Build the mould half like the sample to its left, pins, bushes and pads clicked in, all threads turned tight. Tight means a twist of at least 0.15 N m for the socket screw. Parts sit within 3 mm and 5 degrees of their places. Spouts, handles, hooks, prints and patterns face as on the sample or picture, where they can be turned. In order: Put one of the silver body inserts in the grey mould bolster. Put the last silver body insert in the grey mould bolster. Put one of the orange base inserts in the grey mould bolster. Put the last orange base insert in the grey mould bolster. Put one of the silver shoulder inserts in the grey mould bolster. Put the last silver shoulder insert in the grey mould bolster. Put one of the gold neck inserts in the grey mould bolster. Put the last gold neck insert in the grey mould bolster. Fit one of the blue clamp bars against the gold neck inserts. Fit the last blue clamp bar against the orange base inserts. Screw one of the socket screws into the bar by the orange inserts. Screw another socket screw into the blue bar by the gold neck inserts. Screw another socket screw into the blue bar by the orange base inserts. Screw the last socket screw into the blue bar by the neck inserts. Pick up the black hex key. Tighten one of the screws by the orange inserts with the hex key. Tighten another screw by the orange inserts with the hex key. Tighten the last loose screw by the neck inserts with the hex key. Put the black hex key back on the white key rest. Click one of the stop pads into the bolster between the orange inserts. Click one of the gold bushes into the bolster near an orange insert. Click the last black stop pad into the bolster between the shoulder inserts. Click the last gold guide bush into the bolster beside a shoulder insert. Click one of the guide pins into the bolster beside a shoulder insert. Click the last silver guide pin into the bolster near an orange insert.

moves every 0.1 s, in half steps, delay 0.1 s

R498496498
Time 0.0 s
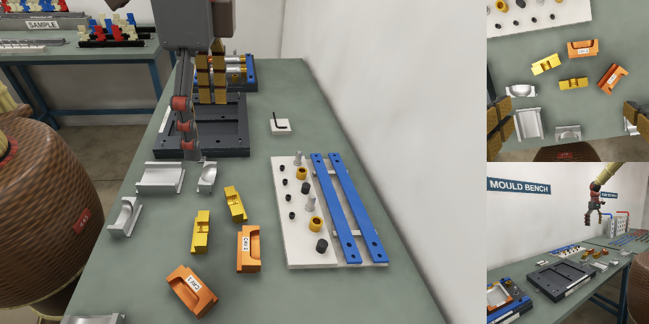C542 R486553330501600500493500400132e394435342

R498492498
R498478498e508484500
R496460498e506466500
R498446498e506454500
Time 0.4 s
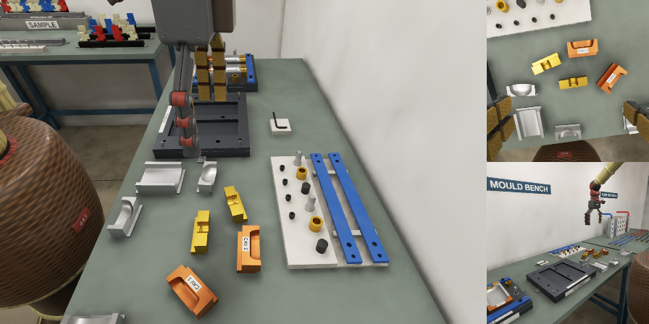C542 R486551330500600500493500400132e394434342

R496448498e508456500
R498454498e510458498
R498470500e512468498
hold
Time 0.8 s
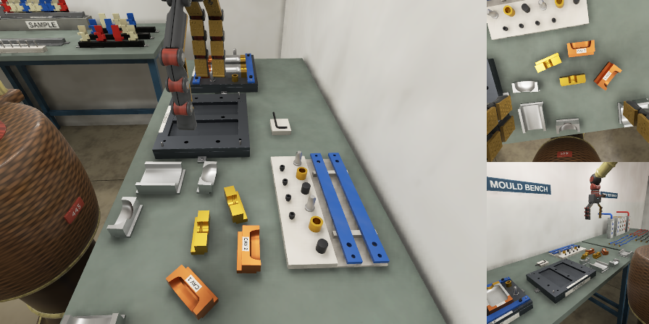C542 R486541330501600500493500400132e393424342

hold
hold
hold
hold
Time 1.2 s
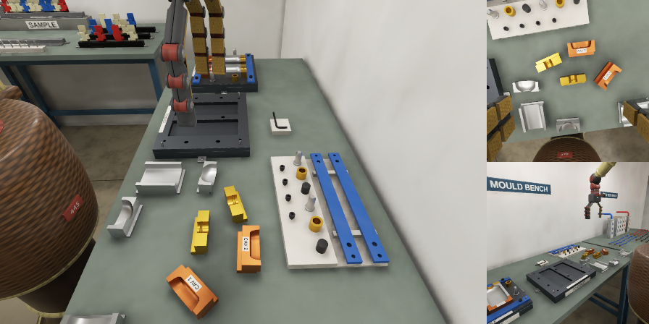C542 R486541331500600500493500400132e394422342

R494498510500500500472
R488500528
R478502558500498500500
R468502586500496500500
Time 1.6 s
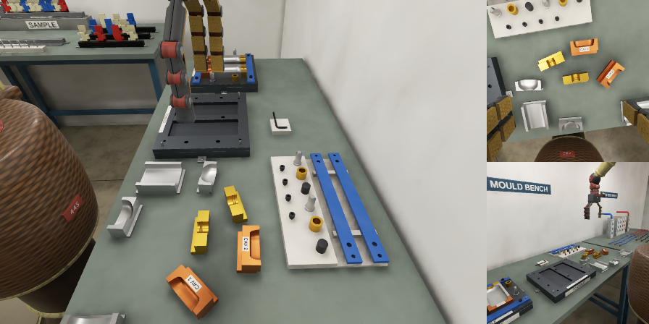C542 R485541336500600500493500400132e392421344

R458506612500494500500
R456508626502494500500
R455510632502494500500
R455508632502494500500
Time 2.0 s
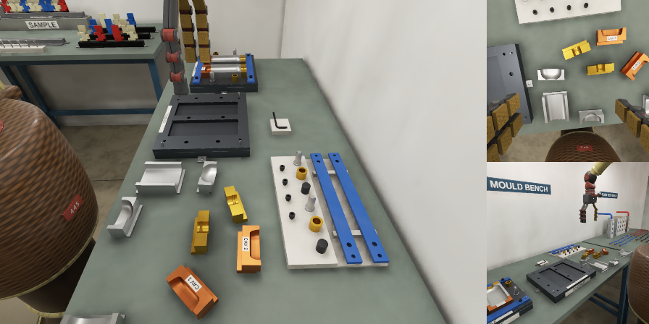C542 R476543361501600499497499400109e387420350

R455508632
R455508630504496500500
R455510632504494500500
R455508632504494500500
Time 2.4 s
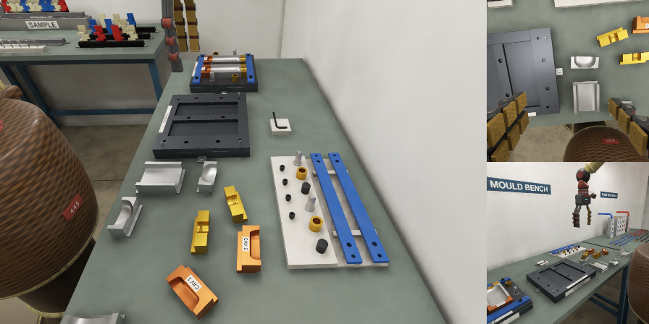C542 R469545385501600499500499400104e385420355

R455508632502494502500
R455508632502494502500
R455510632504494500500
R455508634504494500500
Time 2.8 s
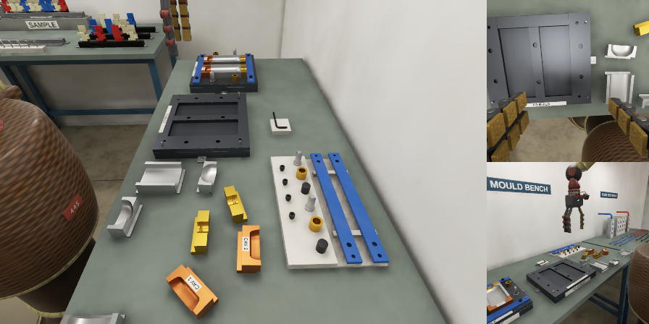C542 R460548413501600498504498400104e386422364

R455508632
R457508630504496500500
R460508620504494500500
R464506602
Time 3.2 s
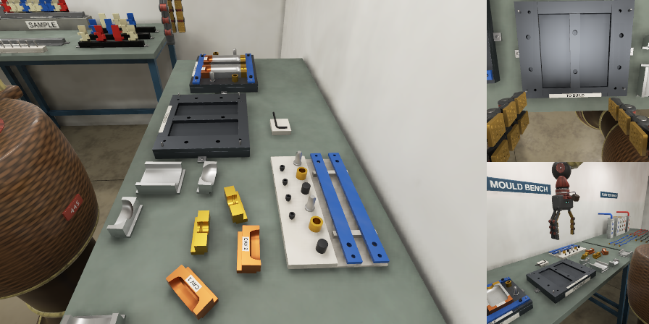C542 R451550440501600499507499400104e388425375

R474502572
R484500544502498502500
R492498520
hold
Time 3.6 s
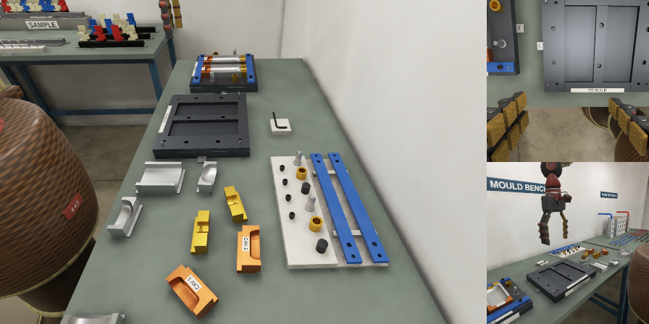C542 R447552454500600499510499400104e389428384

R498496498
hold
hold
hold
hold
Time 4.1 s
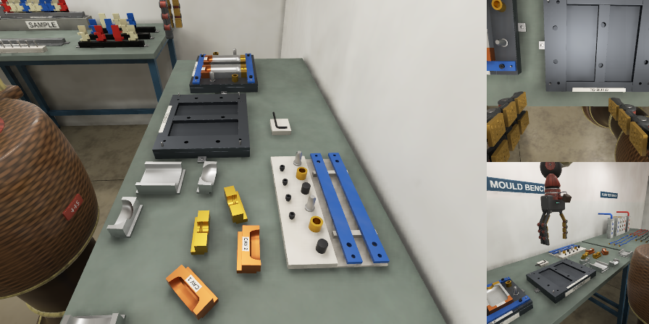C542 R447552454500600499510499400104e389428384

hold
R496494496
hold
R496494496
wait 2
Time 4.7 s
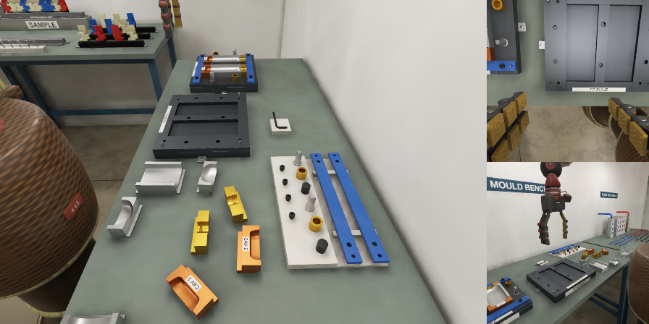C542 R447551454500600499510499400104e389428384

R498502486
R498512470
R498526442502502500500
R498538416
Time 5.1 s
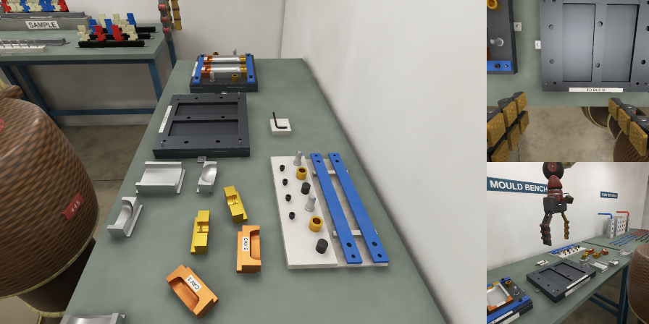C542 R447554448500600500509500400104e389427382

R498550394500504498500
R498558382
R500562376500504500500
R500562376500504500500
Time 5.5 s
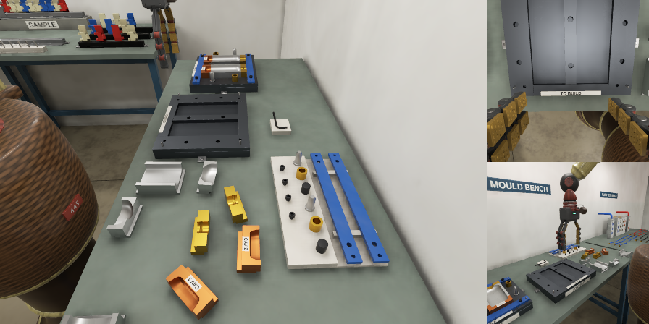C542 R447566425500600501507501400104e389426373

R500564376
R498564376498504498500
R498562376
R500562374498504500500
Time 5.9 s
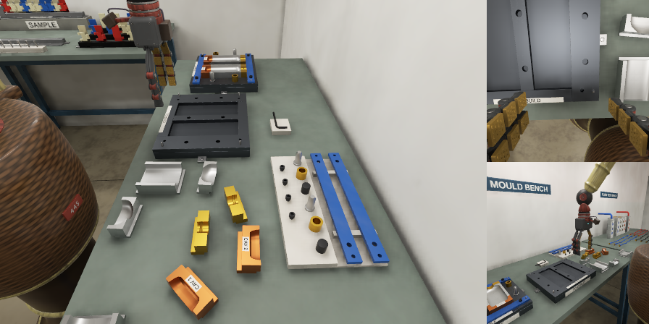C542 R447580400500600501504501400104e392428367

R500562374498504500500
R500564376
R500560390498502498500
R500554404498502498500
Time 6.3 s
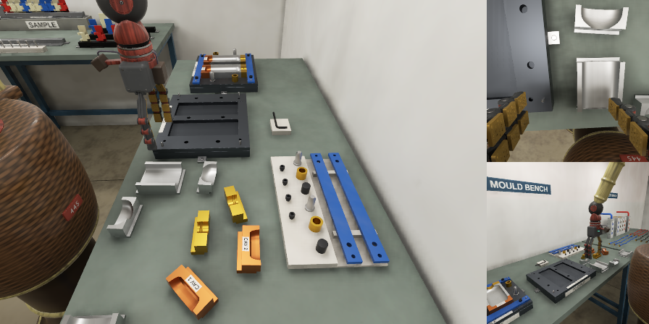C542 R447592378500600501502501400104e398431361

R500546432
R498536456496502498500
R498520480
hold
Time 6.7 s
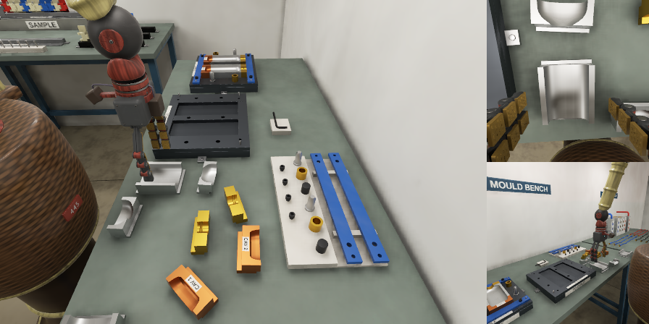C542 R447601366500600500501500400104e406436357

hold
hold
hold
R500504500
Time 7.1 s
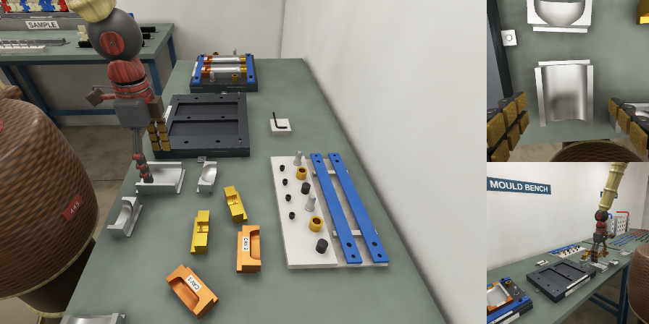C542 R447601366501600499501499400104e406436357

R500512500
R498524502
R498532502502500500460
R498538502502500500460
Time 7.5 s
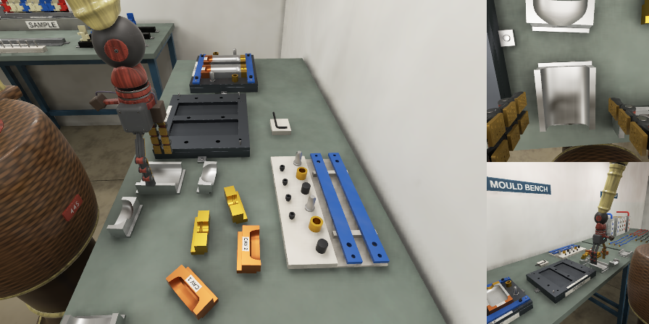C542 R447606366500600500501500400104e411439358

R498536500500500500460
R498524500
R498512498500500498460
R498502498500500498460
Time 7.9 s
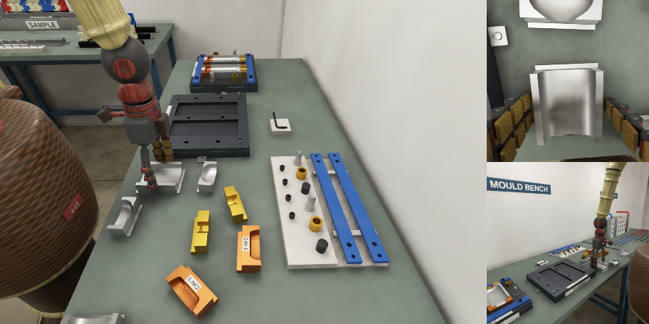C542 R448612367500600500501500400085e415444359

R496498498500500500460
R496498498500500500490
R496498498500500500490
R498498498500500500490
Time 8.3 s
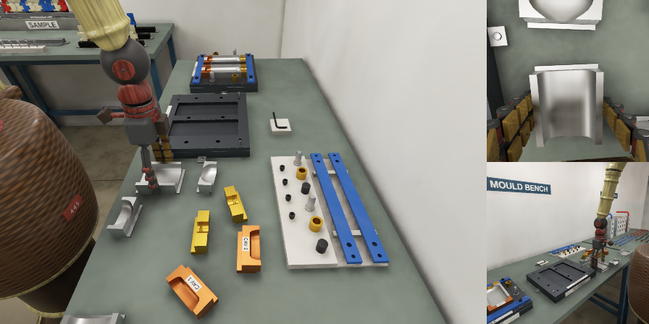C542 R447612367501600500501500400084e415444359

hold
R498498498
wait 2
R498486498
R498470498
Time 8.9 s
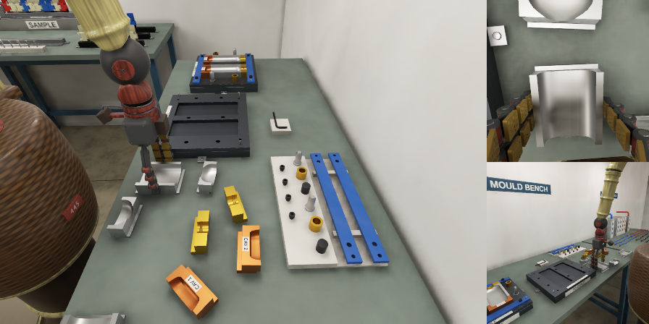C542 R447612366500600500501500400084e415443359

R498442500
R498422502
R504418518
R508432540
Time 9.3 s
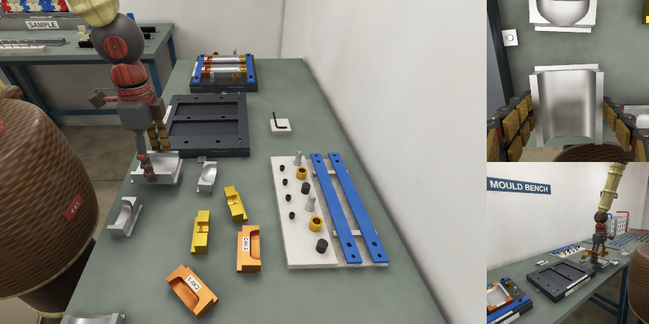C542 R447599368501600500500500400084e404435358

R516456572500498500500
R524478598
R526492618
R529494628502498500500
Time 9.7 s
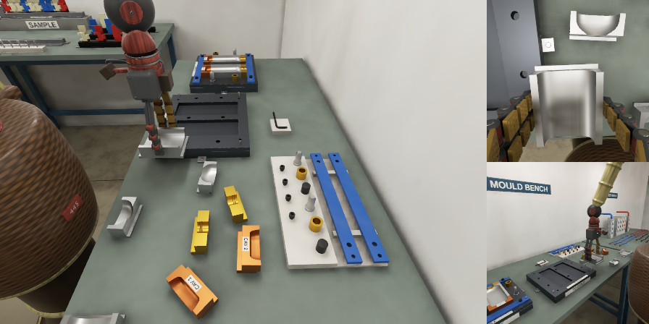C542 R452594386501600499501499400084e403434366

R527496632
R529494632504498500500
R529494632504498500500
R529494632
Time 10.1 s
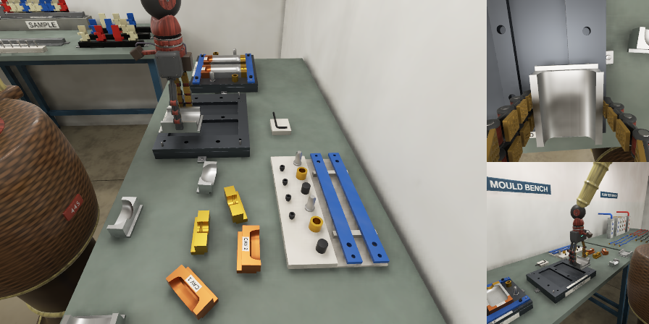C542 R458594413500600499503499400084e407439380

R529496630502498498500
R526498622502498498500
R520510600
R514522574504498500500
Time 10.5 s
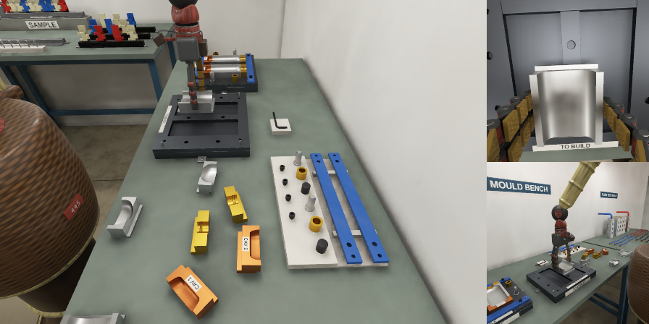C542 R463595436500600498504498400084e410445390

R508524540
R504516518
R500506504
hold
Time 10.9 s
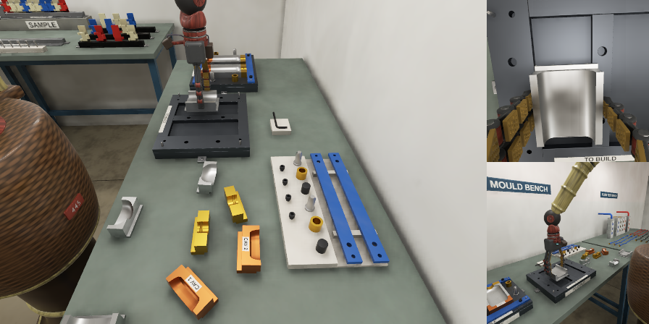C542 R465600444500600500505500400084e413450397

hold
hold
R500496500
R502498500
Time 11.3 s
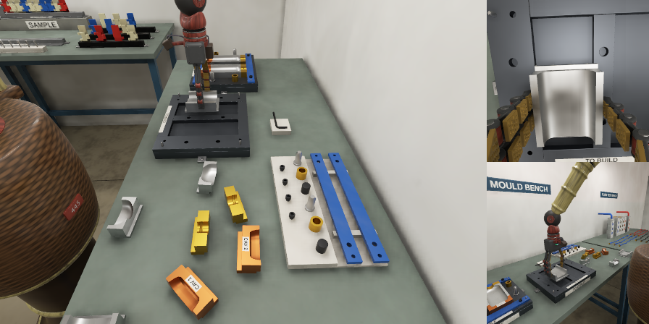C542 R465600444500600500505500400084e414451397

R502508502502500500500
R502516502
R498518500
R498514500
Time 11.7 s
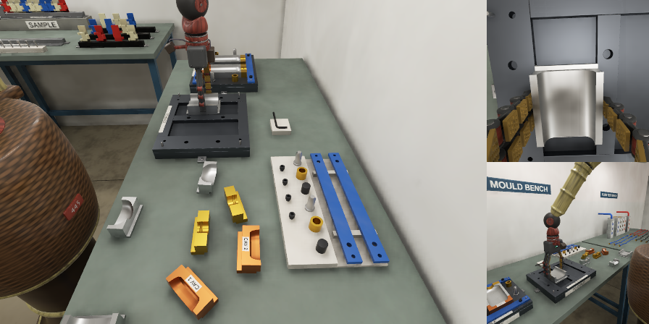C542 R466604445500600501505501400084e415453398

R498508498
R498504498
hold
hold
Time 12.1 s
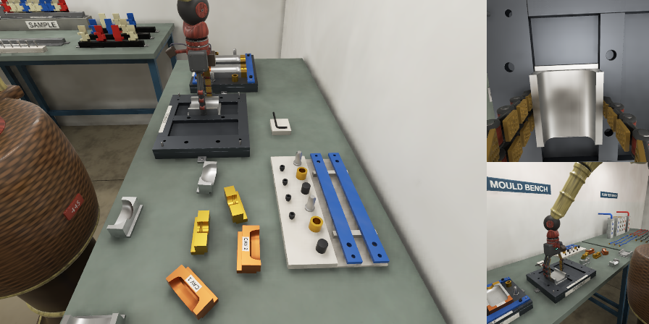C542 R466606445500600501505501400084e416455399

hold
R498500498502500500510
R498500498502500500508
hold
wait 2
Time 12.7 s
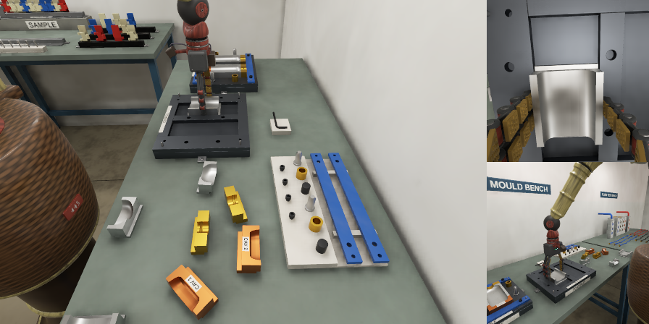C542 R466606445500600500505500400085e417455399

hold
hold
hold
hold
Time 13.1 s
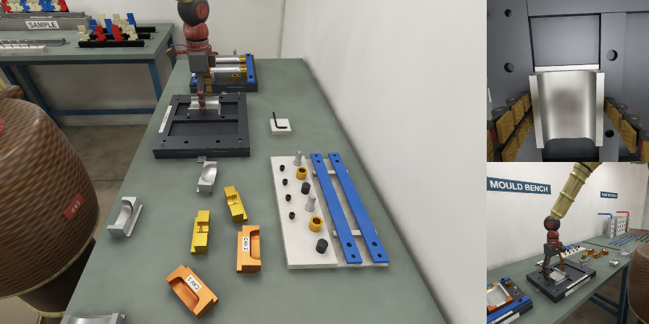C542 R466606445500600501505501400092e416455399

hold
R498484498
R498470498500500500512
R496454494500502500500
R494450482500504500500
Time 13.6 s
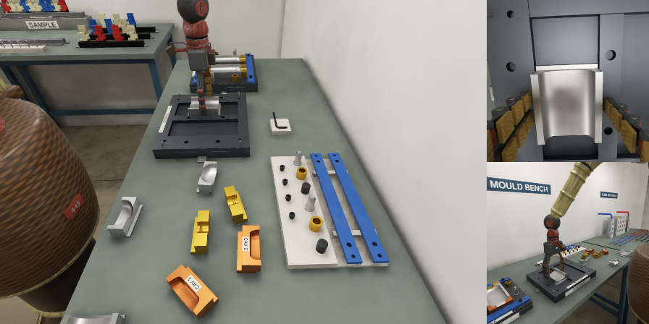C542 R466603445500600501505501400092e415452397

R492462460500510500500
R490480434500516500500
R486494402500524500500
R484494382500530500500
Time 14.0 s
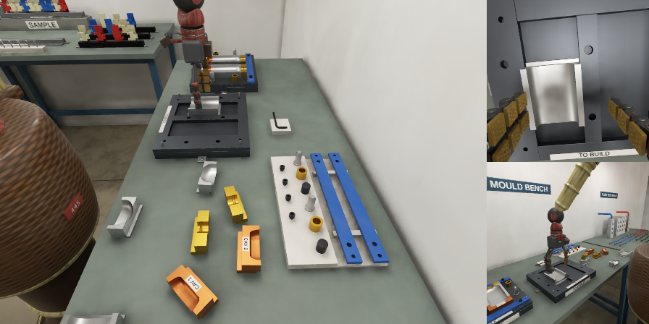C542 R464597435501600501496502400104e412446389

R479496368498534500500
R479496366498536500500
R479498364498536500500
R479498364498536502500
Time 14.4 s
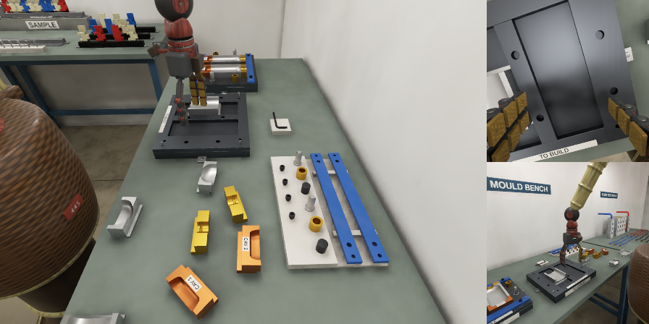C542 R461597409501600502472502404104e410440375

R479498364498536502500
R481496364498536500500
R479498364498536500500
R479496364496536500500
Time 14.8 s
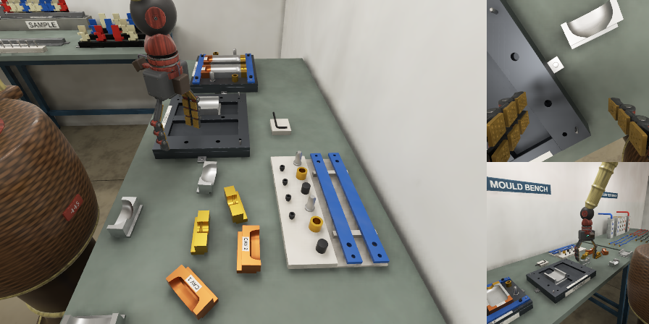C542 R457597381501600502449502414104e407436361

R479498364496536500500
R481498364496536500500
R481498362498536500500
R481496362498536500500
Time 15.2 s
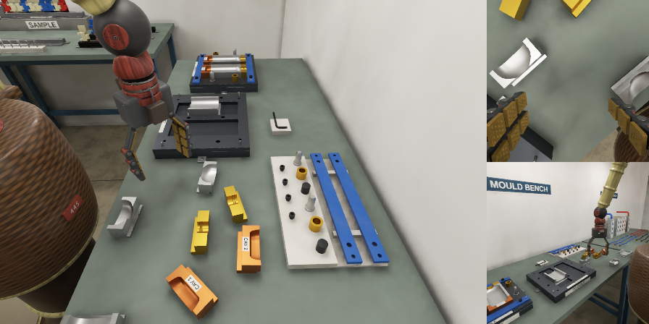C542 R453597354501600502428502430104e405434347

R481496362496536500500
R479498364496534502500
R481498364496534502500
R481498362496536500500
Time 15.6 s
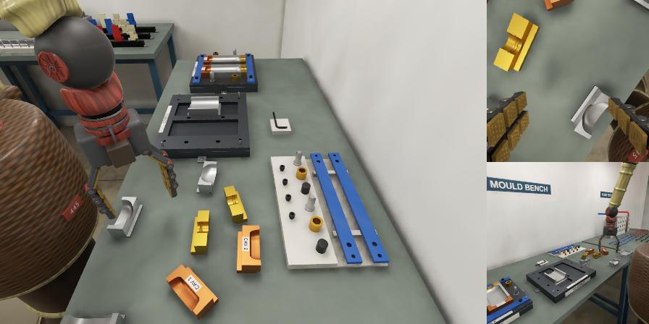C542 R449597326501600502413501450104e403434334

R481498362496536500500
R481498362496536500500
R483496364496536502500
R483500368498534502500e506514430
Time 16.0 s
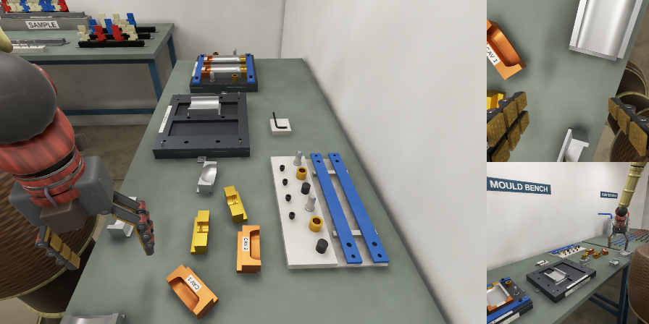C542 R445597298501600501404501474104e401436320

R486508386498530500500e510520434
R488518410496524500500e514524444
R492522444496514502500e514524462
R496516470496508502500e514520476
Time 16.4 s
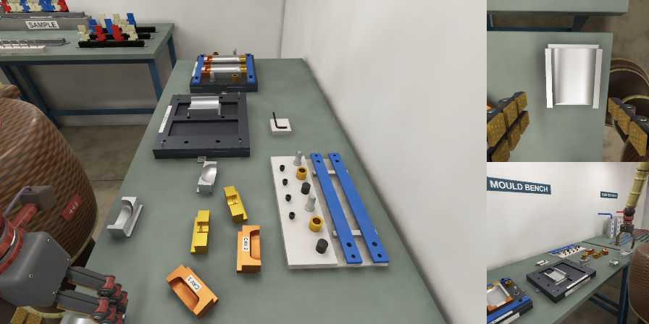C542 R443599279501600502400501492104e402439310

R498508490e510512488
Re506506494
hold
hold
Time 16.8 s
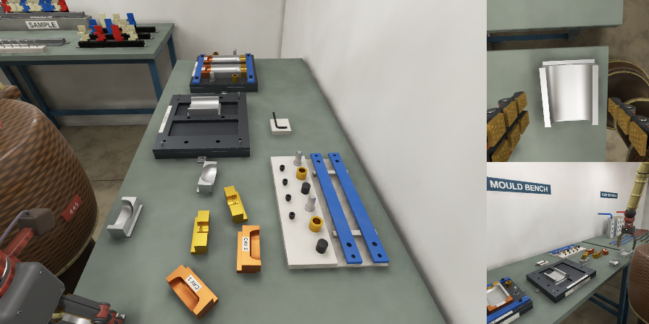C542 R442602274500600500400500495104e403441307

hold
hold
R500498504
R500498506
hold
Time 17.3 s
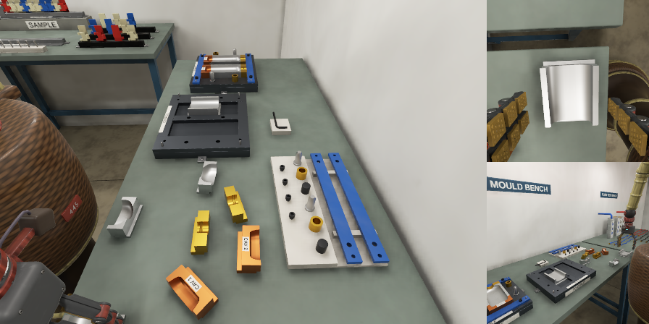C542 R442602275500600500400500495104e404441307

hold
hold
R496504500
R494516500
R494534500
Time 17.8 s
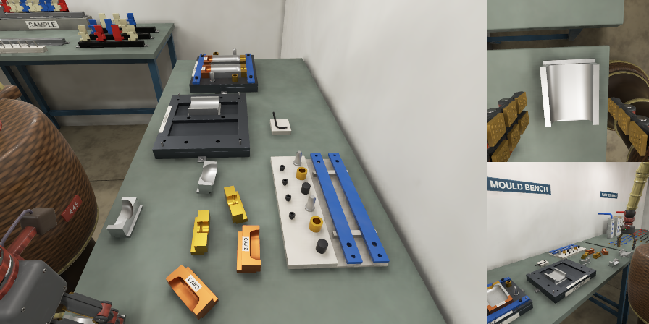C542 R442602275500600500400500495104e404441307

R494544500500498498460
R494538502500498498460
R496524502500500500460
R498510502
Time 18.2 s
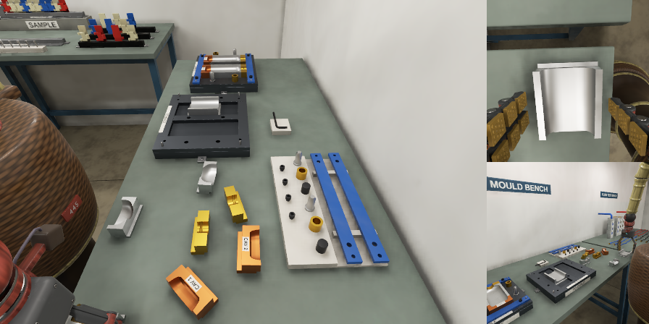C542 R441611274501600500400501494104e407447303

R498502502498500500460
R498498502498500498460
R498496502500500498460
R498496500500500500490
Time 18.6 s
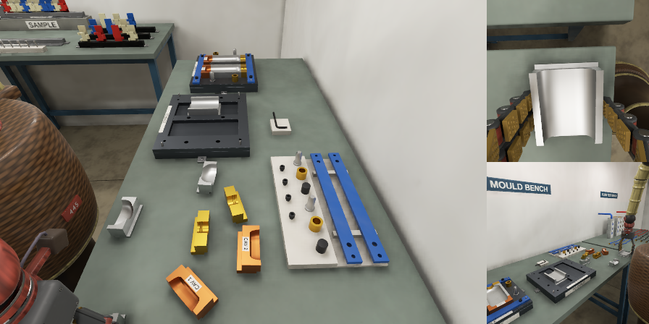C542 R441612274500600500400500495084e408448303

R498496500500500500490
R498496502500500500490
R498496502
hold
